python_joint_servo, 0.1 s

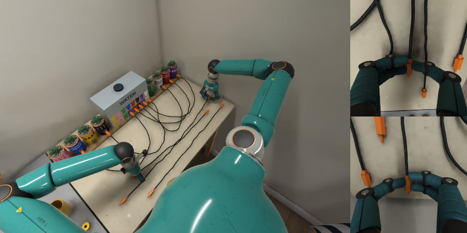R joints 100 104 -94 95 104 -68 -4, 448 -518 19, -1 0 -100, 97 25 -1, 5, tips 0 -14 129, 12 7 131, -12 10 130. L joints 114 53 -89 130 86 -76 105, 351 71 18, -1 1 -100, -100 -4 1, 6, tips 0 14 129, 12 -8 131, -12 -11 131. Torso joints 379. Base. Camera 49 84 786, 46 -38 -81, -65 -76 -2
right.servo_j([1.747, 1.816, -1.643, 1.658, 1.813, -1.178, -0.073])
right.gripper.move(0.005)
right.move_thumb(0.000, -0.014, 0.129)
right.move_index(0.012, 0.007, 0.131)
right.move_middle(-0.012, 0.010, 0.130)
left.servo_j([1.994, 0.923, -1.552, 2.275, 1.504, -1.329, 1.833])
left.gripper.move(0.006)
left.move_thumb(0.000, 0.014, 0.129)
left.move_index(0.012, -0.008, 0.131)
left.move_middle(-0.012, -0.011, 0.131)
torso.move(0.379)
base.move(0.000, 0.000, 0.000)

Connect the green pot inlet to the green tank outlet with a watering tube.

right.servo_j([1.785, 1.874, -1.594, 1.715, 1.796, -1.260, -0.100])
right.gripper.move(0.000)
right.move_thumb(0.000, -0.002, 0.122)
right.move_index(0.012, -0.003, 0.125)
right.move_middle(-0.012, 0.000, 0.125)
left.servo_j([2.055, 0.926, -1.498, 2.292, 1.600, -1.373, 1.802])
left.gripper.move(0.000)
left.move_thumb(0.000, 0.010, 0.127)
left.move_index(0.012, -0.006, 0.129)
left.move_middle(-0.012, -0.007, 0.129)
